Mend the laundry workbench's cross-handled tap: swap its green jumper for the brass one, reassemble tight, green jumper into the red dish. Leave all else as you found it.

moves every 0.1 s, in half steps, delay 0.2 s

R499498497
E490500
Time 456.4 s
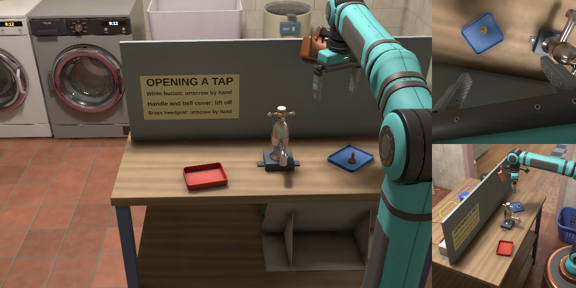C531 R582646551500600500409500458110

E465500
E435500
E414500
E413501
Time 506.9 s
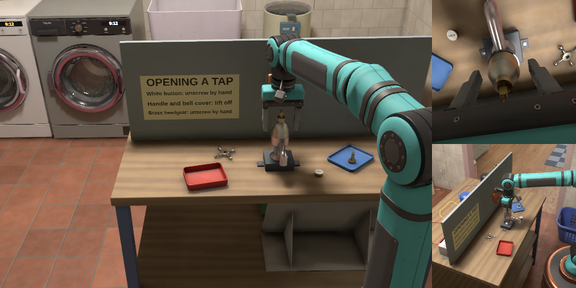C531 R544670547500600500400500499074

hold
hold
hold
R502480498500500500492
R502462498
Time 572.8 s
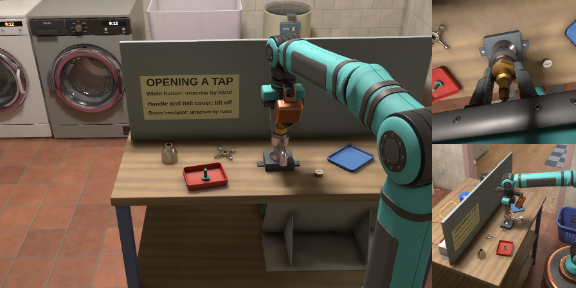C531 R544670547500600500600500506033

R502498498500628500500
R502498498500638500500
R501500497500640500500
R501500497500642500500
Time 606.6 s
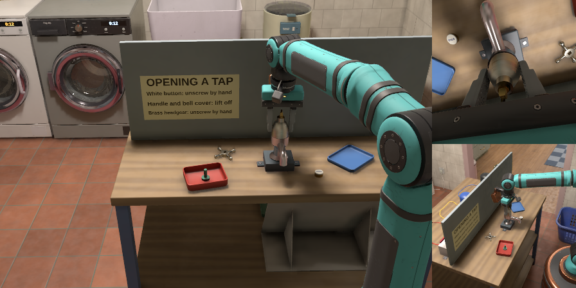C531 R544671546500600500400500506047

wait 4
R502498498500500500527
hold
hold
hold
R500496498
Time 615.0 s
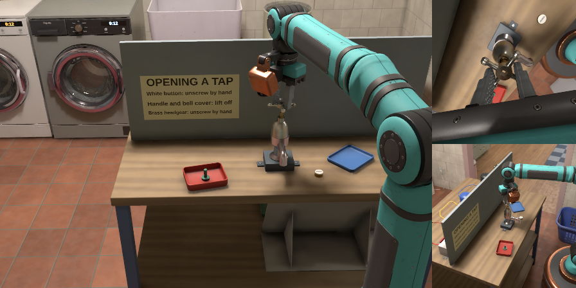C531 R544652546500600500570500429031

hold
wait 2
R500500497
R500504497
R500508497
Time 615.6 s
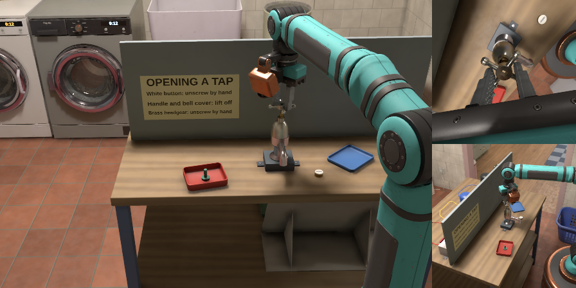C531 R544652547500600500571500429031

R501508499
R501510499
R500510500
R499510499
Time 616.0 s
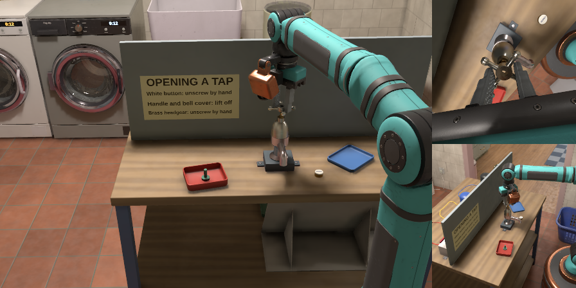C531 R544654546500600500571500429031

R500510497
R500510497
R501510499
R501510499
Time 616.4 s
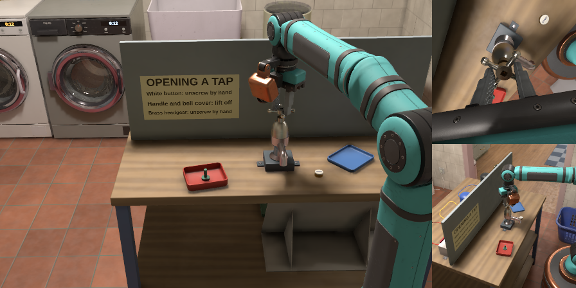C531 R544656547500600500571500429031

R501510499
R500510497
R500508497
R500498497
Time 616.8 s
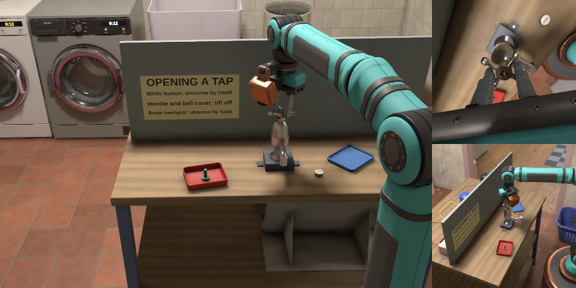C531 R544658547500600500571500429031

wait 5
R501498499500500500523
hold
hold
hold
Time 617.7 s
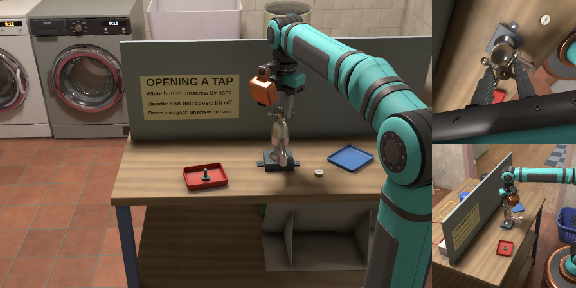C531 R544658546500600500571500429031

R499494499
R499482499
R500468497
R507458493501496499500
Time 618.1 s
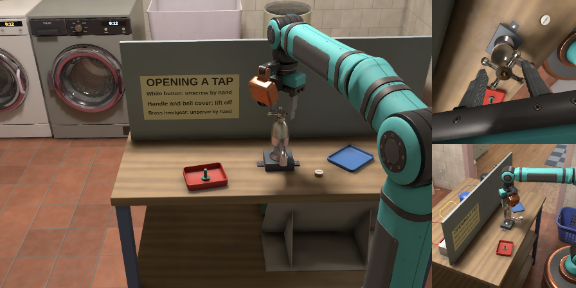C531 R544658547500600500571500429054

R520458486501490499488
R547464473500484500500
R574476459500478500500
R593494448500472500500
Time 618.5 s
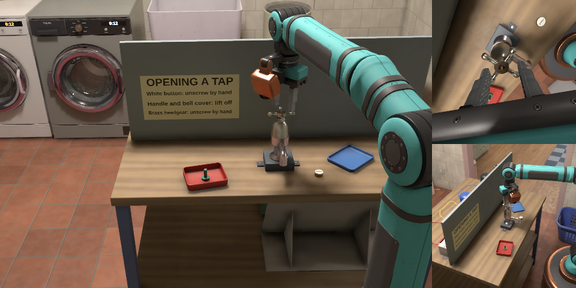C531 R546652546500600500573500432042

R598512445500470500500
R589542451500466500500
R574572459500462500500
R556600469499462498500
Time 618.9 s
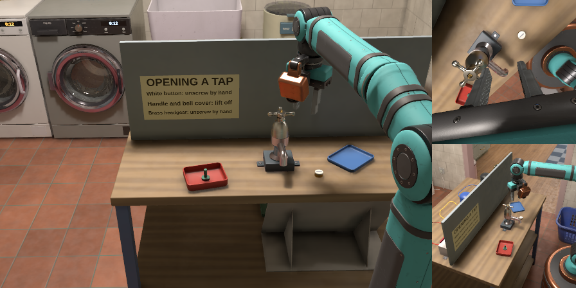C531 R561652537499600500583501444042

R539616476501462497500
R525622483501466497500
R515616489502468499500
R508594493500476500500
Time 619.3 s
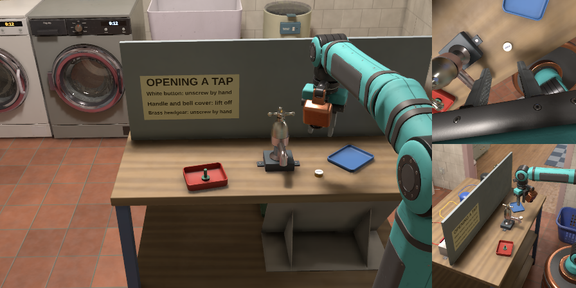C531 R570669533500600500593500464042

R503566497500484500500
R501536498500492500500
R500514498500496500500
hold
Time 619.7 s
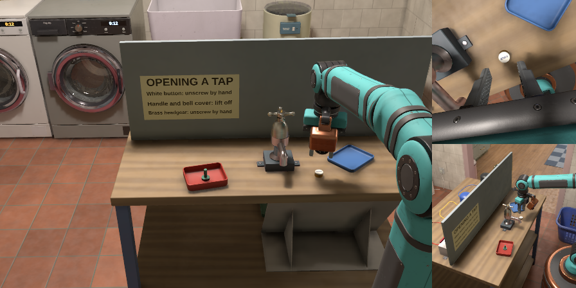C531 R572684532500600500597500477042

hold
hold
R502512498
R502530498
R500552498
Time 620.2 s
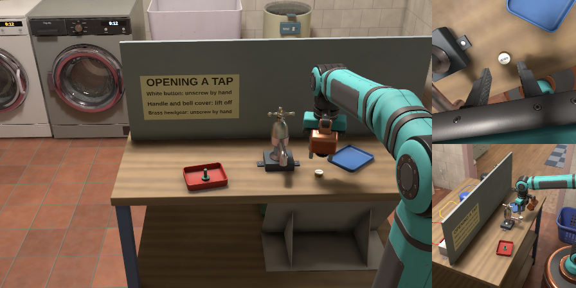C531 R572685532500600500598500478042

R500566498
R500562498
R500546498
R502526498
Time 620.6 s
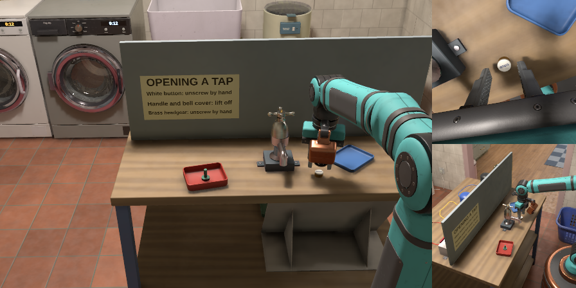C531 R572694532500600500598500478042

hold
hold
R500498498
R500498498500500500471
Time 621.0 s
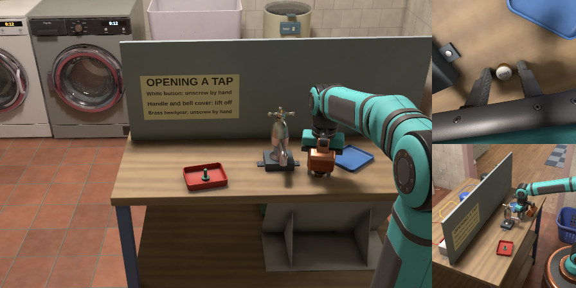C531 R572699532500600500598500478042

hold
hold
hold
hold
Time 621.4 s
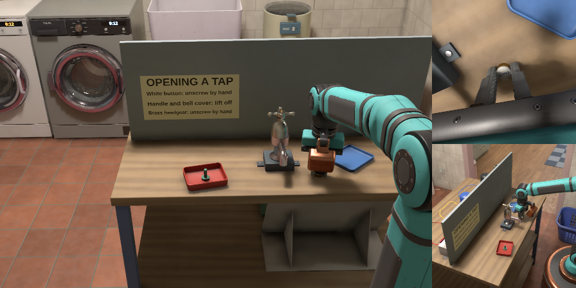C531 R572699532500600500598500478023

hold
R500482498
R500462498500498500500
R498430498500494500500
R496404501500492500500
R493384504500490500500
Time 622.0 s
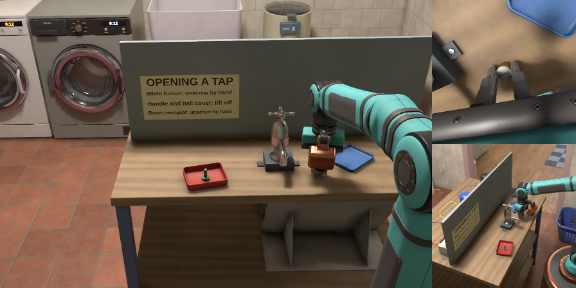C531 R572697532500600500598500478022

R489372504500488500500
R481368508500486500500
R474368512500486500500
R464372517500486500500
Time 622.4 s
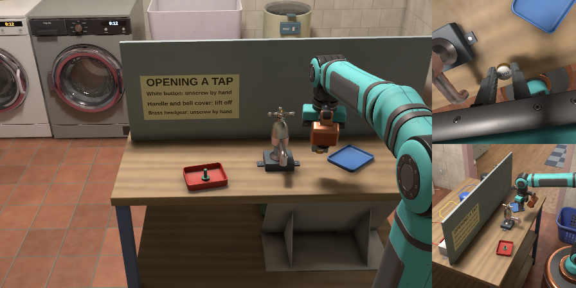C531 R571679533500600500599500484022

R453378524500488500500
R437390533500488500500
R421406539500488500500
R413428544500486500500
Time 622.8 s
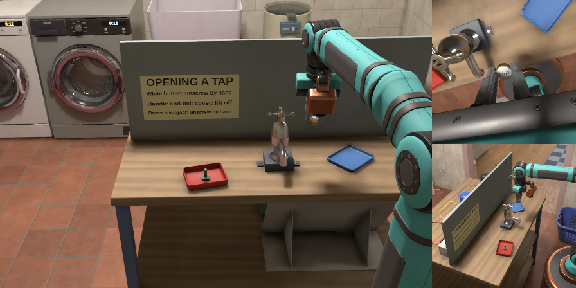C531 R564655536500600500600500492022

R412454544500486502500
R427492536502486502500
R446524526502486502500
R468542514
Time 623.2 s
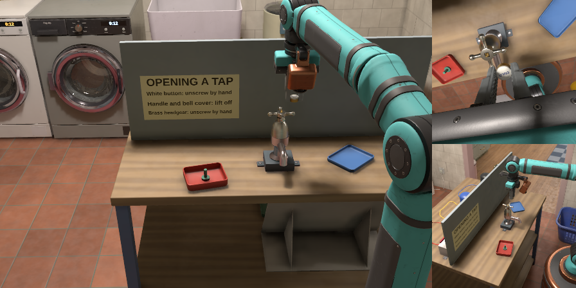C531 R550644544500600500600500500022

R484544507500494500500
R494530502
R500514500500498500500
hold
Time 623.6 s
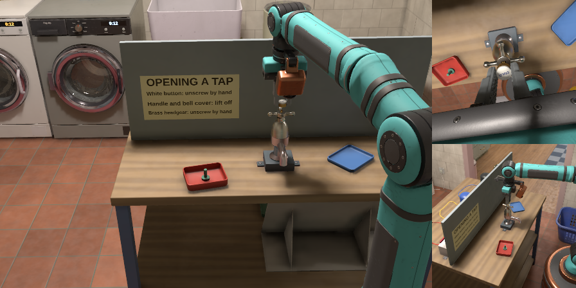C531 R544651546500600500600500506022

hold
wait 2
R500500498
R500502498
R500506498
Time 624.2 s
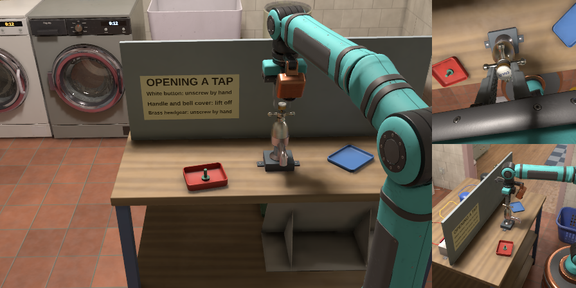C531 R544652547500600500600500506022

R500508498
R500508498
R500508498
R500508498
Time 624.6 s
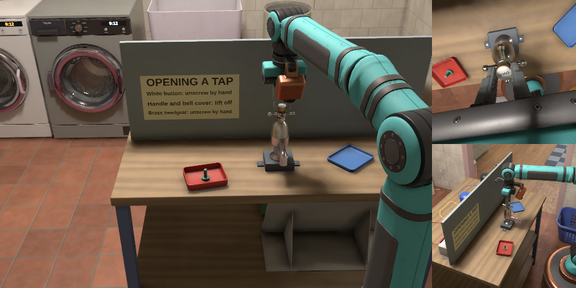C531 R544653547500600500600500506022

R500506498
R500498498
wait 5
R500498498500546500500
R500498498500592500500
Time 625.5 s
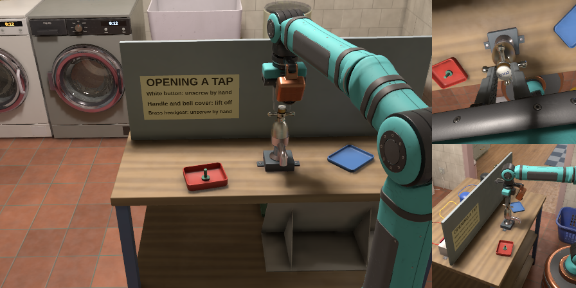C531 R544654547500600500600500506022

R500500498500628500500
R500500498500638500500
R499500498500640500500
R501500497500642500500
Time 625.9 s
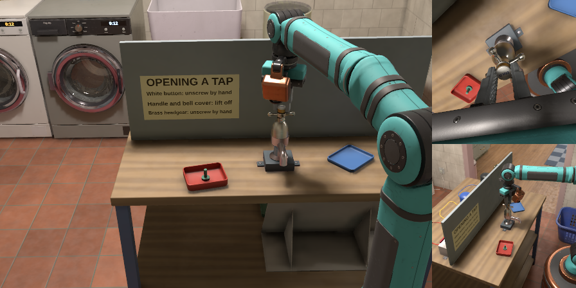C531 R544654547500600500590500456022

R500500497500642500500
R499500497500642500500
R499500497500642500500
R498500498500642500500
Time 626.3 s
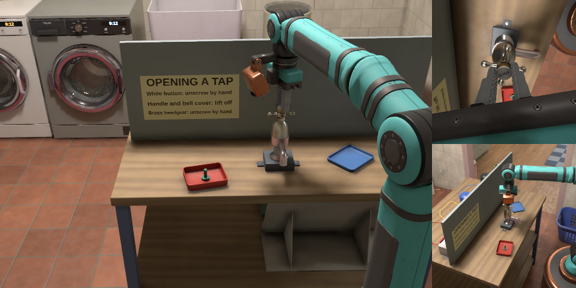C531 R544654547500600500528500404022

R500500498500642500500
R500500498500642500500
R499500498500642500500
R499500498500642500500
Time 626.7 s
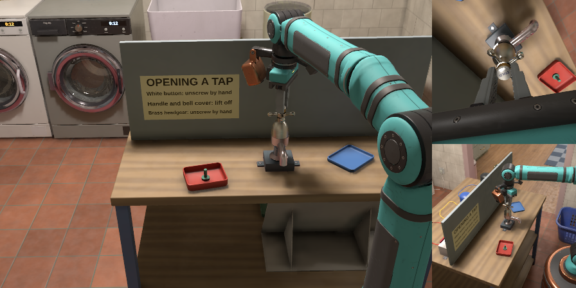C531 R544654546500600500448500414022

R498500499500642500500
R498500499500642500500
R500500500500642500500
R500500498500642502500
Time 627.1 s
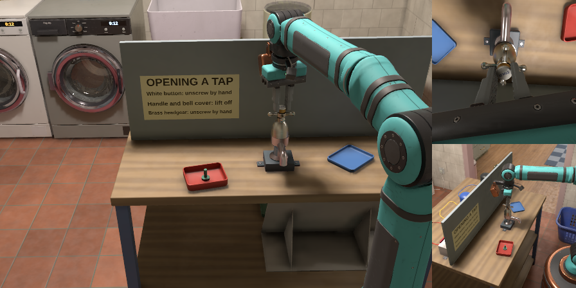C531 R544654546500600500402500481022

R500500498500642502500
R499500498500642500500
R500500500500642500500
R500500500500642500500
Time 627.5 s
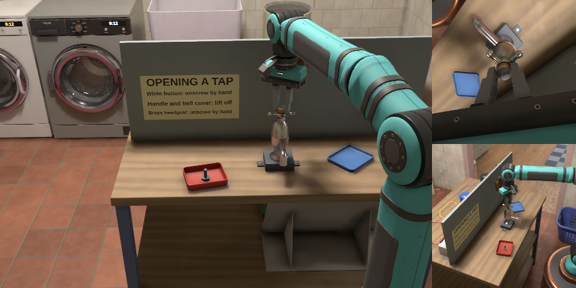C531 R544654546500600500420500560022

R501500498502642501500
R501500498502642501500
R500500498500642500500
R500500498500642500500
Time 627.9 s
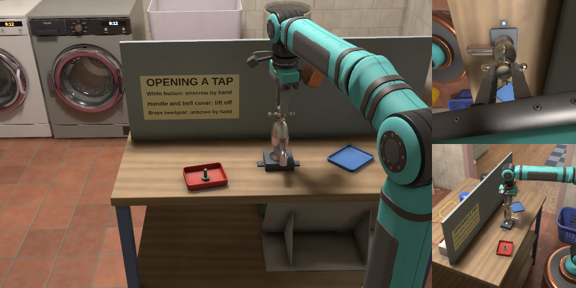C531 R544654546500600500480500598022

R502500498500642500500
R501500497500634500500
R500500497500596500500
hold
